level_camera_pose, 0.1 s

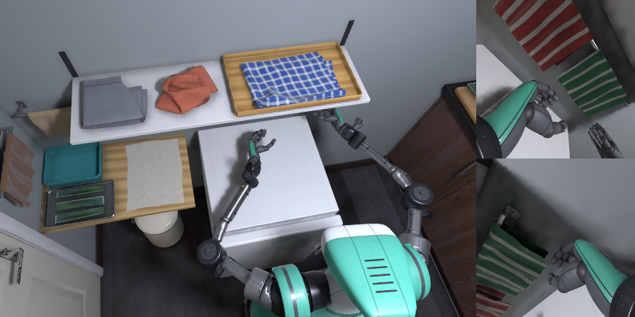R 401 1205 891, -97 4 24, 24 7 97, 20, tips 15 30 123, 21 64 125, 4 65 125, -13 67 122, -28 69 109. L 181 1218 759, 77 4 64, 64 -7 -77, 44, tips 15 -17 125, 21 -77 125, 4 -77 125, -13 -77 122, -27 -80 109. Base. Camera 1360, 4 88 47, 100 -4 0
R600801473403504524524507597020t500500500i500500500m500500500r500500500l500500500 L545804440577504564564493423044t500500500i500500500m500500500r500500500l500500500 B500500500

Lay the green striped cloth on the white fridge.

R600801478403504524525507597024t500497501i500502501m500501501 L545804440577504564564493423045m500499500
